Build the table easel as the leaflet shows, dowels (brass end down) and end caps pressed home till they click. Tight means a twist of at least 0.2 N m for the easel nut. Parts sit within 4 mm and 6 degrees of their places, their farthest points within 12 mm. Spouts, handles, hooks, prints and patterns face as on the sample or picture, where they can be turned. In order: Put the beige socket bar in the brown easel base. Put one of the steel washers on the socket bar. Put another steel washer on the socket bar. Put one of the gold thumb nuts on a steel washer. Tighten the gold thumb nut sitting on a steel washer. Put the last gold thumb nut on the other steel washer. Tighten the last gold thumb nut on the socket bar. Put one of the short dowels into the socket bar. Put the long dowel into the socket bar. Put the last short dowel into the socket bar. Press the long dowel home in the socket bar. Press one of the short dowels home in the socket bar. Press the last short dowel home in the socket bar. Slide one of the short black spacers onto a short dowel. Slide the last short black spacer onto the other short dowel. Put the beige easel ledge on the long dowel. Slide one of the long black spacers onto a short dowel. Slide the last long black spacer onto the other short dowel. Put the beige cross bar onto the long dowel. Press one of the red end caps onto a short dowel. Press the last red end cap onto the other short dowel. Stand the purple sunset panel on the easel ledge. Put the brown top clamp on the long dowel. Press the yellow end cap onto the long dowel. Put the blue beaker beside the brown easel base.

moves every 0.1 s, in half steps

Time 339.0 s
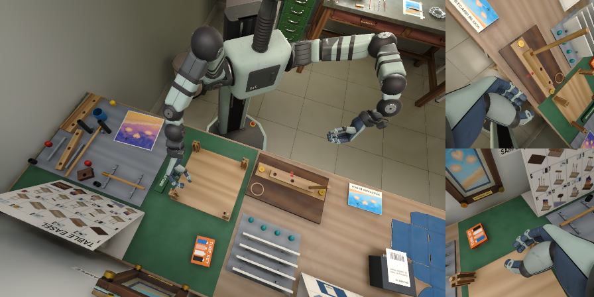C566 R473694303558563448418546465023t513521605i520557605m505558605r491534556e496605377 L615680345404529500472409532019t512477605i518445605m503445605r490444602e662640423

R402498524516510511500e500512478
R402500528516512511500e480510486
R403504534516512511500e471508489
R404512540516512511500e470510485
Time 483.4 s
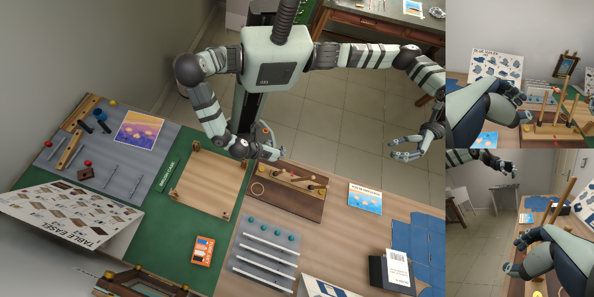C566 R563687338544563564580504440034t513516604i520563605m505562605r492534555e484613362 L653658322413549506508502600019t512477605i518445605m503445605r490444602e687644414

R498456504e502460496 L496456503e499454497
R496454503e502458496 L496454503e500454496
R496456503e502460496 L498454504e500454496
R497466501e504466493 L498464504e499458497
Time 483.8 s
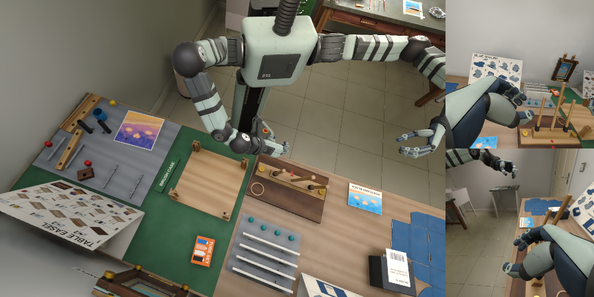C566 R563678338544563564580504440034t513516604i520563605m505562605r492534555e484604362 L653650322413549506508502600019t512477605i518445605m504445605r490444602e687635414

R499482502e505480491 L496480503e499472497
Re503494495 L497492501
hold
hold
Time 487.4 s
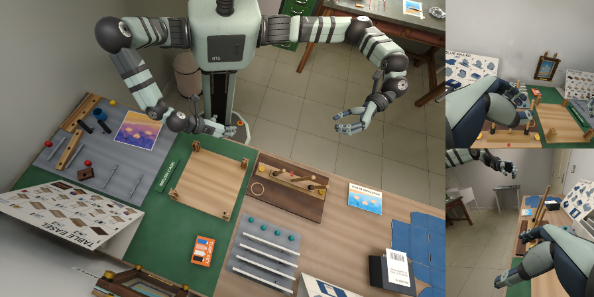C566 R512675355544562564580504441081t513492604i518587605m504586606r489564603e434601378 L602647340413549506508502600019t512477605i518445605m503445605r490444602e636631433

Rr500522500
Rr500511498
R494500503500502500500t500502501i500498501m500498500r500500499
R480502503501506503500t500501500m499500500
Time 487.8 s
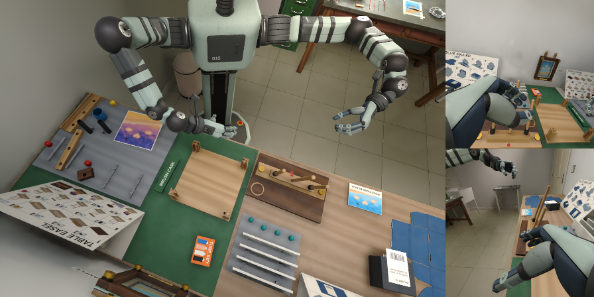C566 R512675356545562564580504440081t513490603i518588604m504589605r489588602e433601379 L602647340413549506508502600019t512477605i518445605m503445605r490444602e636631433

R462506503502512505500t500505501i500497501m500498500
R437512503504520509500t500502501m500498500
R416516506506528510500i500499500m500499500
R402518505507532513500t500505502i500497501m500499501
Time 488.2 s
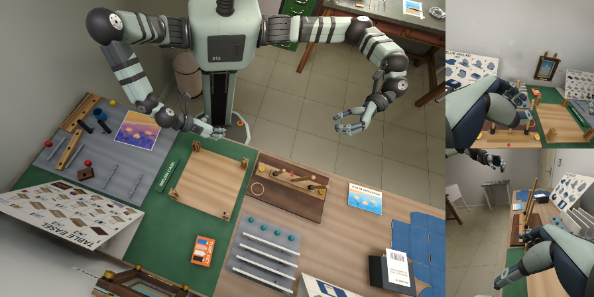C566 R500678356550563559571510430081t513493604i518585605m504587605r489585602e426598384 L602647340413549506508502600019t512477605i518445605m504445605r490444602e636631433

R401518505509532514500t499500500i500499500m500498500
R403518504509532514500t500502500i500499500m500499500
R405520505508532515500t500498499i500502499m500501499
R404520506508532515500t500499500i500502499m500499500
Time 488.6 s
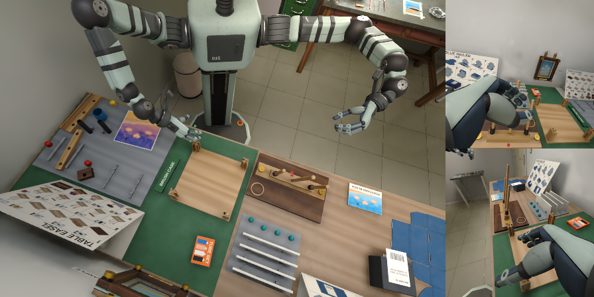C566 R480682356557566550550521416076t513495605i518581607m503587605r489585602e417595395 L602646340413549506508502600019t512477605i518445605m503445605r490444602e636631433

R402520505508532515500t500503501
R402520505506532514500t500499500i500503499
R402520505506532514500
R404518506509532514500m500499500
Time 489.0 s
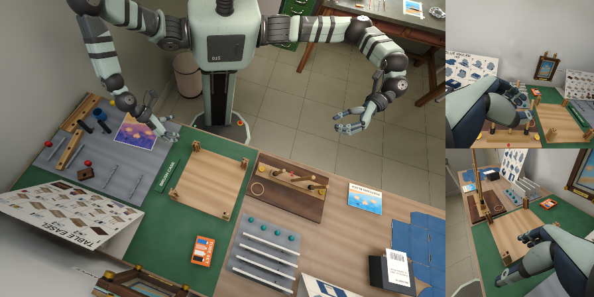C566 R460686356560569539526529408076t513495605i517581607m503585606r489585602e412592404 L602646340413549506508502600019t512477605i518445605m504445605r490444602e636631433

R406518507509534514500t500499500e504486518
R411514510508532515500e523478503
R416510515508532515500e533476493
R418508518506532514500e535480489
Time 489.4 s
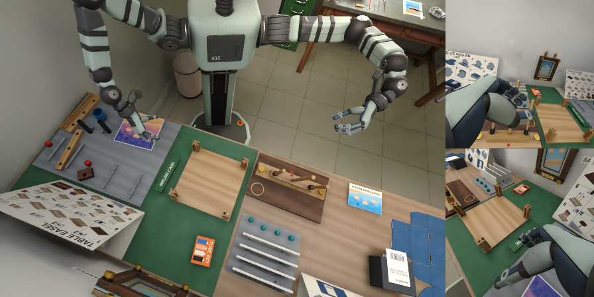C566 R440689358561574529500536407077t512494605i517581607m503585605r489585602e416588406 L602646340413549506508502600019t512477605i518445605m503445605r490444602e636631433

R419508521507532513500e533486484
R419506521507532513500e533490476
R419506521509530514500e527494478
R421506522509530514500e515498488
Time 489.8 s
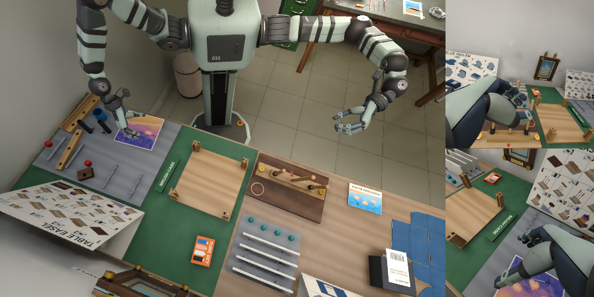C566 R423691361559578519475540412077t512494605i517582606m503585605r489585602e422586403 L602646340413549506508502600019t512477605i518445605m503445605r490444602e636631433

R423506523507532513500e512500486
R424504526506532514500e511502483
R426504529506530514500
R431502534509530514500
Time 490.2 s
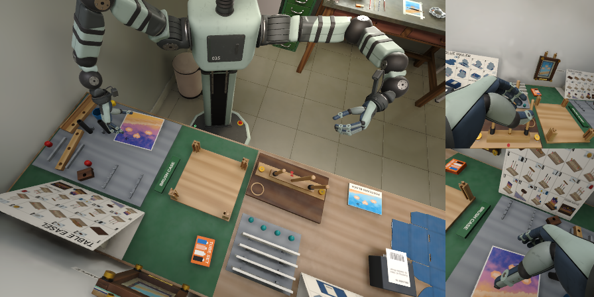C566 R407692366555583510452541422077t512494605i517582606m503585605r489585602e424586401 L602646340413549506508502600019t512477605i518445605m503445605r490444602e636631433

R435500538509532514500
R434498540506532514500
R438500542506532514500
R438500542509532514500
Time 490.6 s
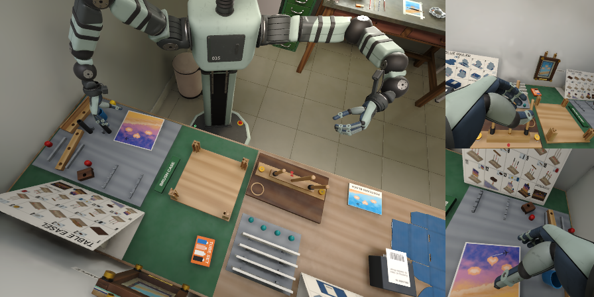C566 R393693374547588502431538438077t512494605i517582606m503585605r489585602e424585402 L602646340413549506508502600019t512477605i518445605m503445605r490444602e636631433

R438500540509530514500
R434498540507530513500
R436500541507532513500
R438500542507532513500
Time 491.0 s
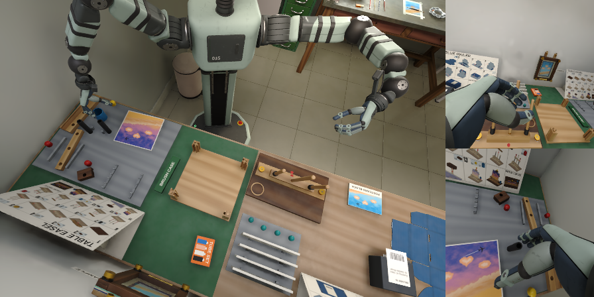C566 R380693382539592497416534458077t512494605i518582606m503585605r489585602e423586402 L602647340413549506508502600019t512477605i518445605m503445605r490444602e636631433

R438500542508532515500
R436498541508532515500
R436498541509532514500
R436500541507532513500
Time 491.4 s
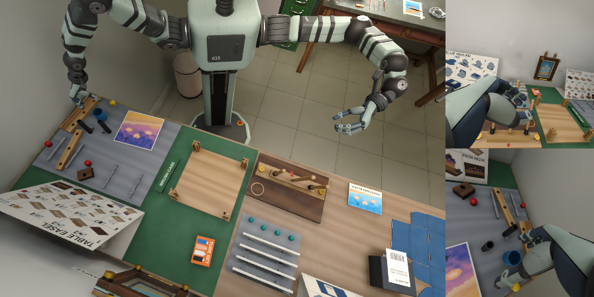C566 R366692390528596494405527481077t512494605i518583606m503585605r489585602e421588400 L602646340413549506508502600019t512477605i518445605m503445605r490444602e636631433

R438500542507530513500
R438500540509530514500
R438502540508532515500
R440510541508530515500
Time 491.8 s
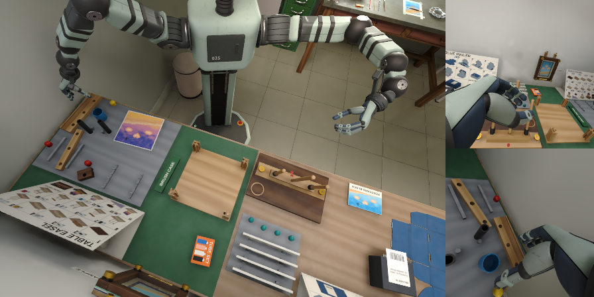C566 R352693398517598494402518505077t512494605i518583606m503585605r489585602e418592398 L602646340413549506508502600019t512477605i518445605m503445605r490444602e636631433

R445526541507528513500
R453548539506526510500
R459568540506524510500
R464578540506522510500
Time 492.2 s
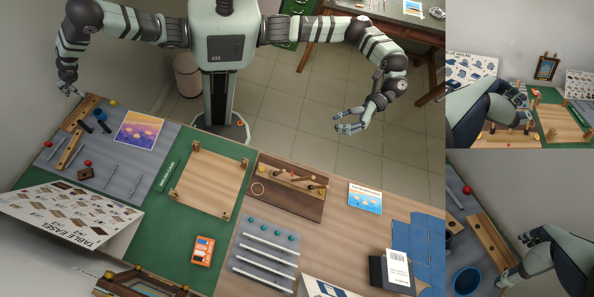C566 R341702406509600496403509524077t512494605i518583606m503585605r489585602e410601396 L602646340413549506508502600019t512477605i518445605m503445605r490444602e636631433

R466582539504522509500
R467580537503520511500
R472568533504516509500
R480548526503512506500
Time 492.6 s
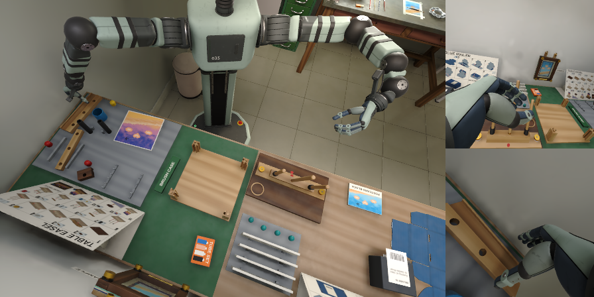C566 R335717413502600498407503537077t512494605i518583606m503585605r489585602e400616396 L602646340413549506508502600019t512477605i518445605m503445605r490444602e636631433

R489530517503508504500
R496512507501504503500
hold
R501498503
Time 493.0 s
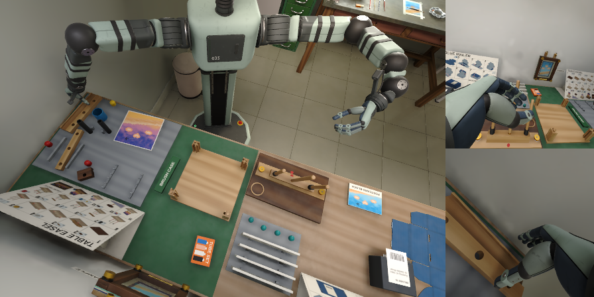C566 R333723415500600500409500542077t512494605i518583606m503585605r489585602e398620397 L602646340413549506508502600019t512477605i518445605m504445605r490444602e636631433

hold
hold
hold
R502500501
R504500502
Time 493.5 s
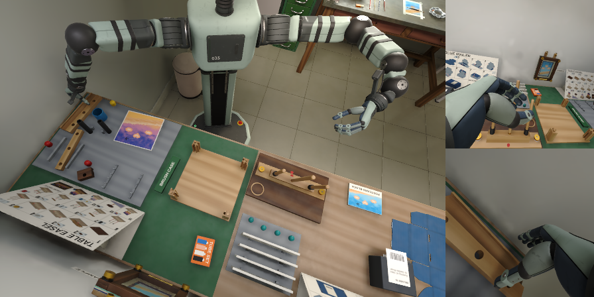C566 R333723415500600500409500542077t512494605i518583606m503585605r489585602e398620397 L602646340413549506508502600019t512477605i518445605m503445605r490444602e636631433

hold
hold
R500508500
R501518498
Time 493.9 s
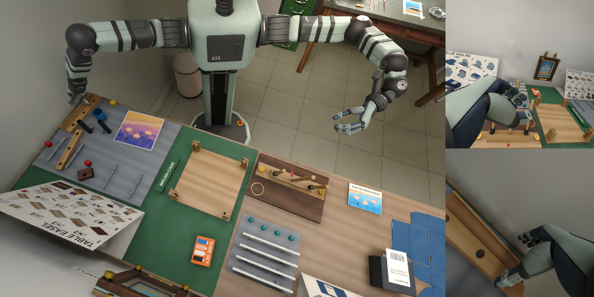C566 R333724415500600500409500542077t512494605i518583606m503585605r489585602e398620397 L602646340413549506508502600019t512477605i518445605m504445605r490444602e636631433

R504534497
R503542495
R502540496498498499500
R501532498
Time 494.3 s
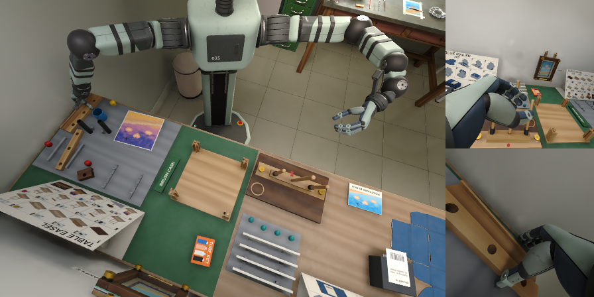C566 R333732414500600499409501541077t512494605i518583606m503585605r489585602e396626398 L602646340413549506508502600019t512477605i518445605m503445605r490444602e636631433

R502522501
R502512501
hold
hold
Rt500501500i500503499m500499500r500499500
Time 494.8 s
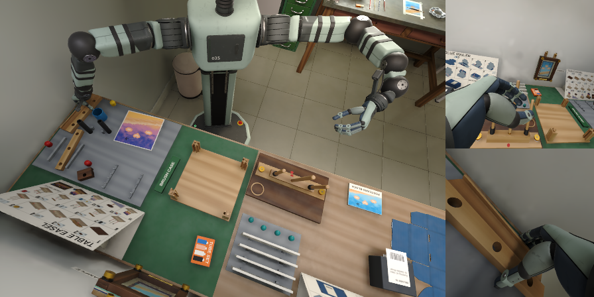C566 R334735414500600499409501541077t512494605i518583606m503585605r489585602e395628399 L602646340413549506508502600019t512477605i518445605m503445605r490444602e636631433

R499500502t500505500i500499499m500495500r500495500
Ri500499499
R501500503t500504500i500500499m500495500r500495500
Rt500504500m500495500r500495500
Rt500504500m500495500r500495500
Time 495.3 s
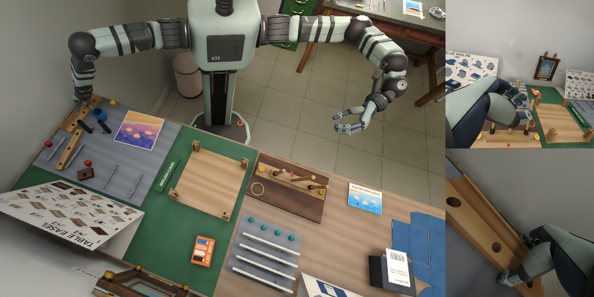C566 R334735414500600499409501541067t513499605i517580607m504579605r490579602e395628399 L602646340413549506508502600019t512477605i518445605m503445605r490444602e636631433

Rt500499500i500507498m500495500r500495500
Rm500495500r500495500
Rm500495500r500495500
Rm500495500r500495500
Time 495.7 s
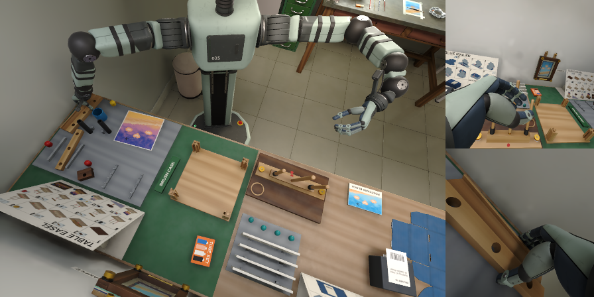C566 R334735414500600499409501541068t513498605i517584606m504573606r490573602e395628399 L602646340413549506508502600019t512477605i518445605m503445605r490444602e636631433

Rt500507501i501500500m500499500r500502500
Rt501522500i500492502m500496499r500504500
Rt501536497i500484503m500493499
Rt502537495i499483502m500489498r500497500
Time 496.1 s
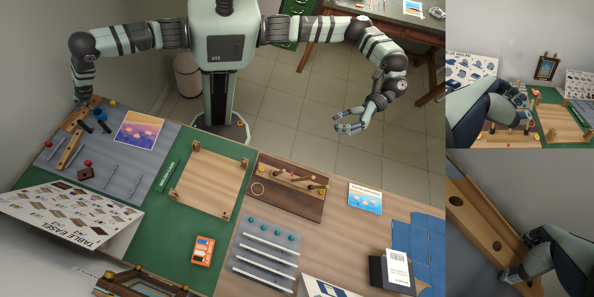C566 R334735414500600499409501541062t513503605i518580607m503574605r489575602e395628399 L602646340413549506508502600019t512477605i518445605m503445605r490444602e636631433

Ri499485501m500484497r500493500
R499496502r500492500
R499492502t501533495
R501482503i500489501r501493500
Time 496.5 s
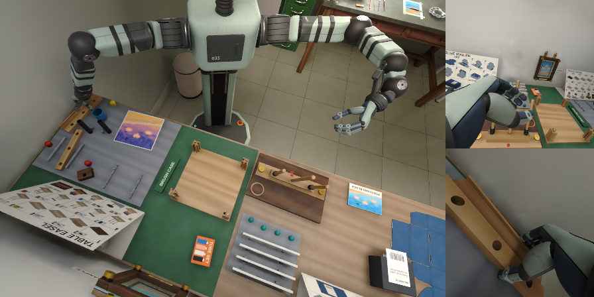C566 R333734414500600499409501541058t514504605i517575608m503574605r489574602e395628399 L601646340413549506508502600019t512477605i518445605m503445605r490444602e636631433

R501472503
R502464501r501495500
R502460501t499534495
R499466502
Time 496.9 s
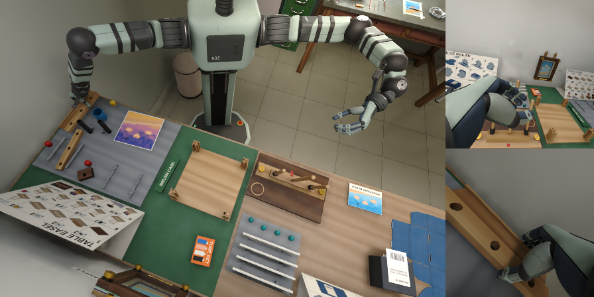C566 R334728414500600499409501541059t514504605i517576608m503574605r490574602e397623397 L602646340413549506508502600019t512477605i518445605m503445605r490444602e636631433

R499476502
hold
R502494501
R501498503
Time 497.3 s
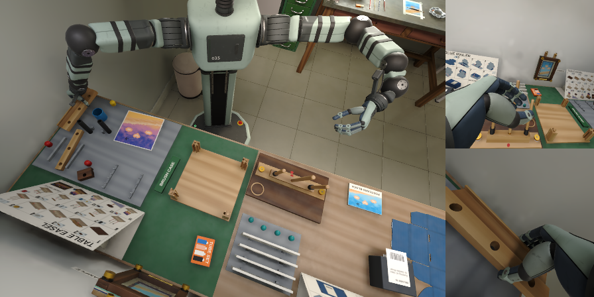C566 R334725414500600499409501541059t514504605i517576608m503574605r490574602e398621397 L602646340413549506508502600019t512477605i518445605m503445605r490444602e636631433

Rt498534495
R501496503
R504486500499502502500
R507472495499504502500m502485498r500493500
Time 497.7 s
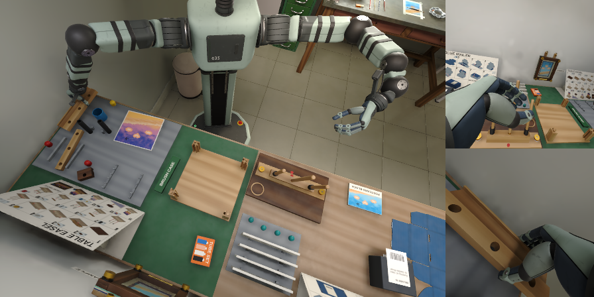C566 R334724414500600499409500542059t512504605i517576608m503574605r490574602e398620397 L601646340413549506508502600019t512477605i518445605m503445605r490444602e636631433

R513446489499508502500
R518424482499512502500
R524410476499514502500
R527408474499516502500
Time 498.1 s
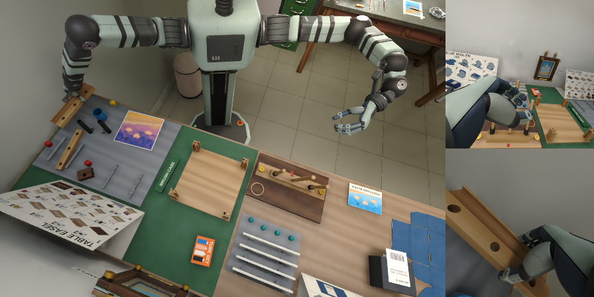C566 R337710410499600499413500548059t512503605i517576608m504574605r489574602e406609394 L601646340413549506508502600019t512477605i518445605m503445605r490444602e636631433

R534424466499520502500
R543448457499526502500
R551474445499530502500
R557490439498534504500
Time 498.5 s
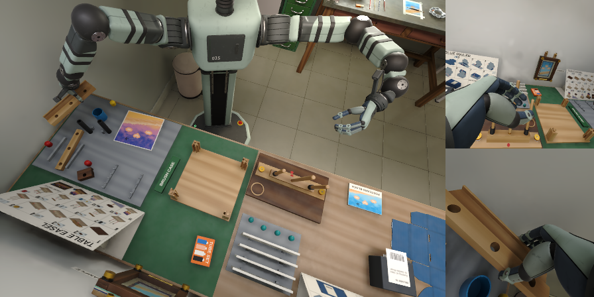C566 R346698401497600499423499563059t512503605i517576608m504574605r489574602e417601389 L602646340413549506508502600019t512477605i518445605m503445605r490444602e636631433

R558498436498536504500
R558500436498536504500
R558500436498534504500i500490501
R559498438498534504500
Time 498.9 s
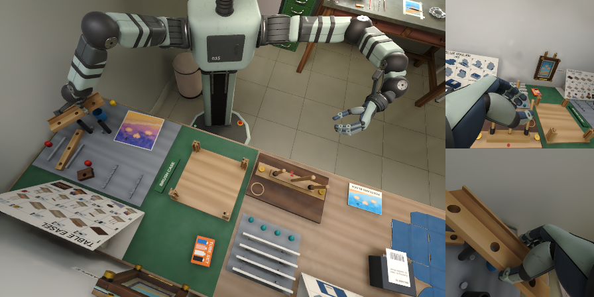C566 R357698388494600499439498579059t512503605i517576608m504574605r489574602e425601383 L602647340413549506508502600019t512477605i518445605m503445605r490444602e636631433

R557498437497536505500
R558500436497536505500
R558500436498536504500
R558504436498536504500
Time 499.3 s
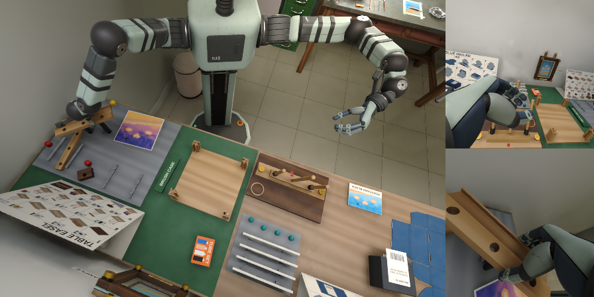C566 R371698373490600499465497594059t512503605i518576608m504574605r489574602e430604378 L602647340413549506508502600019t512477605i518445605m504445605r490444602e636631433

R555518438498534504500
R553536442498532504500
R550556443498532504500t501534495m500486498
R549572444498532504500
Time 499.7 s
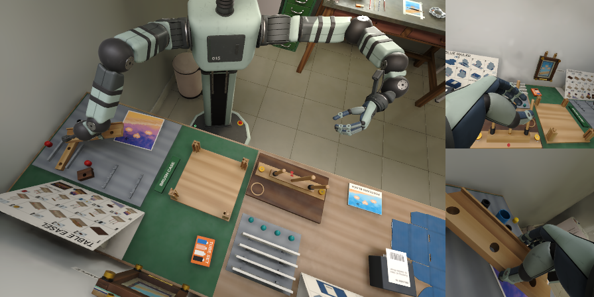C566 R383706360488599501489497599059t512503605i518576608m504574605r489574602e432614372 L602647340413549506508502600019t512477605i518445605m503445605r490444602e636631433

R548578446498530504500
R545576449498528504500
R543568452498526504500
R537560459496524503500
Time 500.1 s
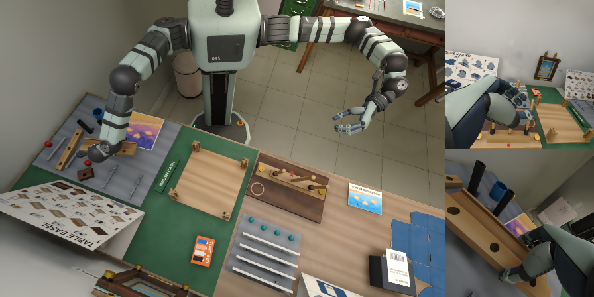C566 R392720350486599503508498600059t512503605i518576608m503574606r489574602e433633366 L602647340413549506508502600019t512477605i518445605m503445605r490444602e636631433

R526542471497516501500
R515524485497510501500
R508510493
hold
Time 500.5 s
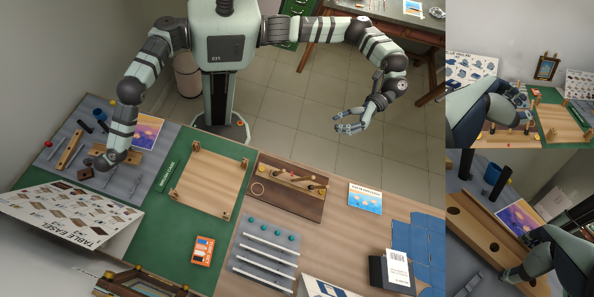C566 R397729344485599504520499598059t512503605i518576608m503574606r489574602e433642365 L602647340413549506508502600019t512477605i518445605m503445605r490444602e636631433

R501498503500500500500
Rt502534495
hold
hold
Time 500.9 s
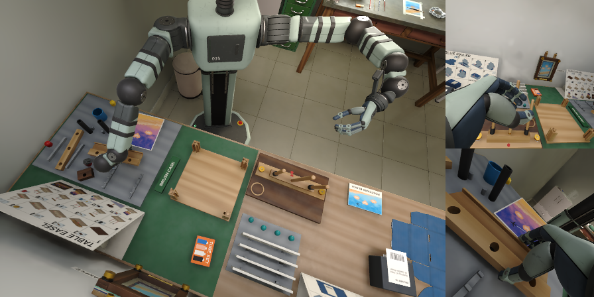C566 R397729344485599504520499598059t512503605i518576608m503574606r489574602e433642365 L602647340413549506508502600019t512477605i518445605m503445605r490444602e636631433

Rm501486498r500495500
R501500503
R504502502
R505508503
R510514503501498498500
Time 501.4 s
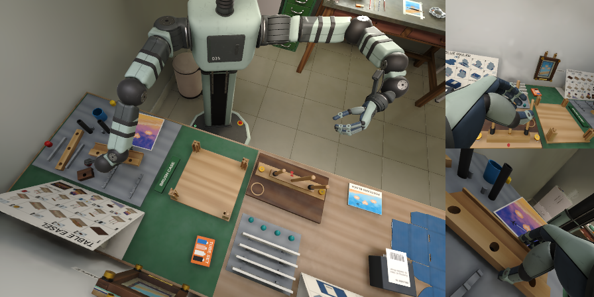C566 R398730344485599504520499598059t513503605i518576608m503574606r489574602e434643365 L602647340413549506508502600019t512477605i518445605m503445605r490444602e636631433

R510514503
R508510502
R505506503
hold
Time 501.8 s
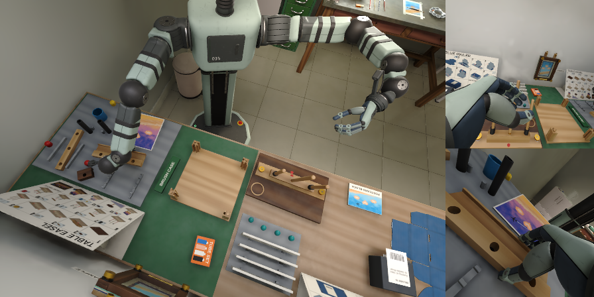C566 R400732344486599504519498598059t513503605i518576608m503574606r489574602e434645365 L602647340413549506508502600019t512477605i518445605m503445605r490444602e636631433

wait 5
R498496504
hold
hold
hold
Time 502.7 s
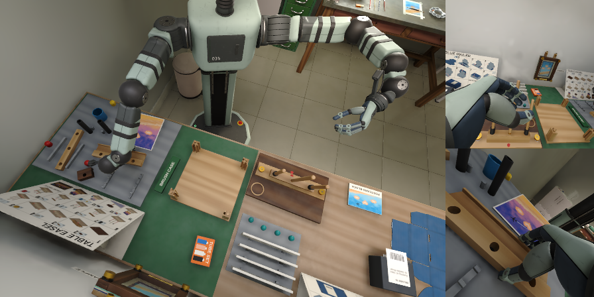C566 R400732344486599504519499598059t513503605i518576608m503574606r489574602e434645365 L602647340413549506508502600019t512477605i518445605m503445605r490444602e636631433

R499500502
hold
R499502502
R501502503
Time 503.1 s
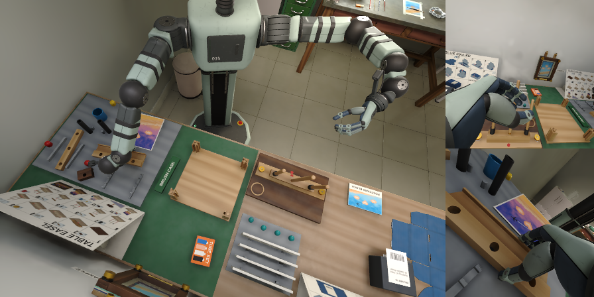C566 R399733344486599504519498598059t513503605i518576608m503574606r489574602e434645365 L602647340413549506508502600019t512477605i518445605m503445605r490444602e636631433

R501504503
R501506503
R501506503i499490500
R501506503
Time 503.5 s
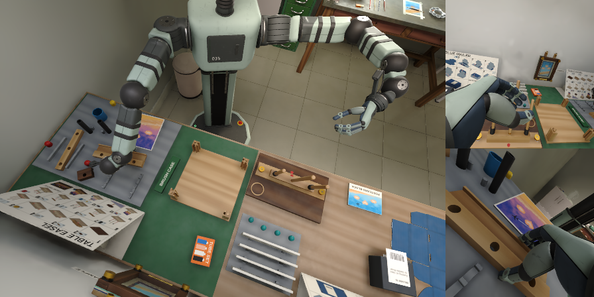C566 R400734344486599504519499598059t513503605i517575608m503574606r489574602e434647365 L602647340413549506508502600019t512477605i518445605m503445605r490444602e636631433

R501506503t500534494r500494500
R501506503
R498498504
hold
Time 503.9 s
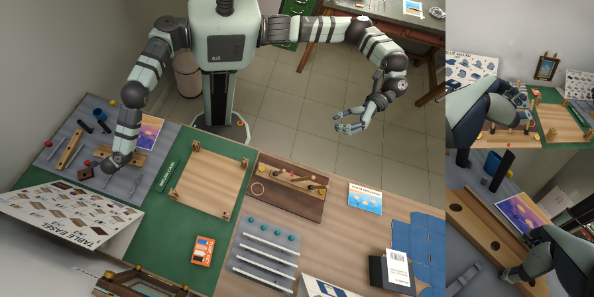C566 R400735344486599504519499598058t513504605i517575607m503574606r489574603e434647365 L602647340413549506508502600019t512477605i518445605m503445605r490444602e636631433

hold
R499498502
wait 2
Rt499524498i500494501m501489499r500495500
Rt500507500i500498500m500497500r500499500
Rt500499500i500501500m500501500r500501500
hold
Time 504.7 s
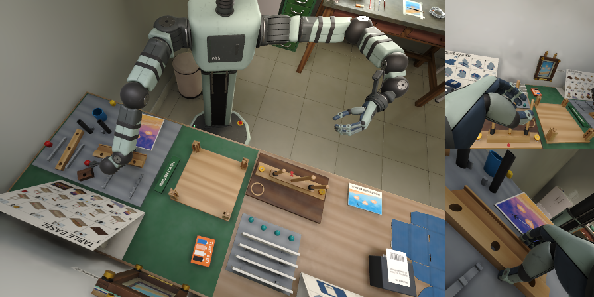C566 R400735344486599504519499598060t513503605i517576607m503575606r489574603e434647365 L602647340413549506508502600019t512477605i518445605m503445605r490444602e636631433

Ri500501500m500501500r500501500
R499500502498500499500t500500501i500501500m500501500r500501500
Rt500498500i500503500m500503500r500503500
Ri500502500m500503500
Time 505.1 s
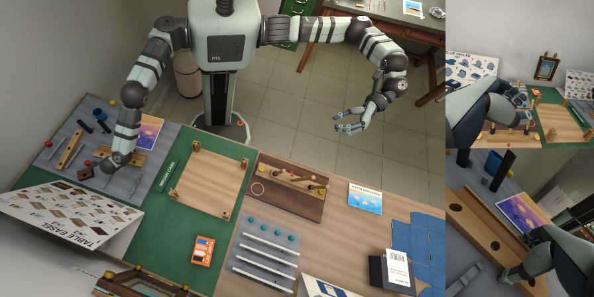C566 R400735344486599503519499598066t513500605i517580607m503578606r489577603e434647365 L602647340413549506508502600019t512477605i518445605m503445605r490444602e636631433

R500498504m500502500
R500490504
R501480503t500496500i500503499m500504500r500505500
R501468503500498500500t500495500i500506499m500506500r500507500
